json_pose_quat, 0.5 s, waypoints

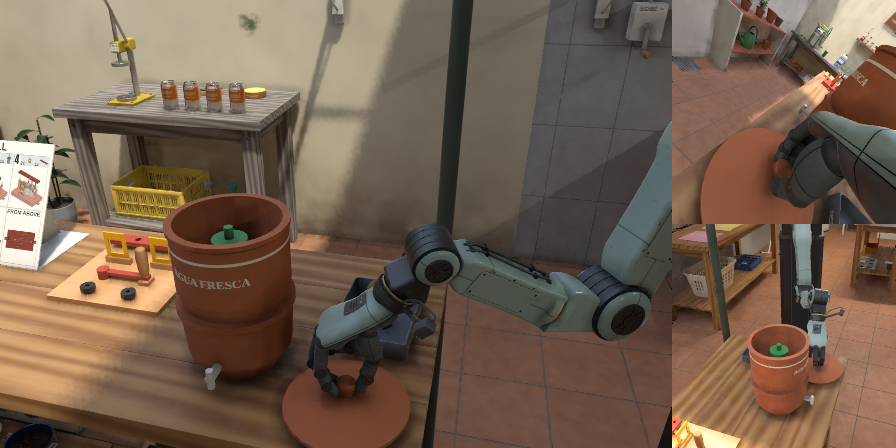R 647 96 56, 0 0 -100, 99 -11 0, 22, tips 20 34 148, 31 75 150, 8 75 149, -13 49 76. Camera 666 775 681, -1 -89 -45, -100 2 -1
{"arm": {"position": [0.647, 0.096, 0.056], "rotation": [0.001, 0.744, 0.668, -0.001], "gripper": 0.022, "thumb": [0.020, 0.034, 0.148], "index": [0.031, 0.075, 0.150], "middle": [0.008, 0.075, 0.149], "ring": [-0.013, 0.049, 0.076]}}

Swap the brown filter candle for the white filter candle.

{"arm": {"position": [0.648, 0.095, 0.104], "rotation": [0.002, 0.734, 0.679, 0.000], "gripper": 0.007, "thumb": [0.024, 0.071, 0.134], "index": [0.028, 0.055, 0.143], "middle": [0.007, 0.057, 0.141], "ring": [-0.013, 0.050, 0.070]}}
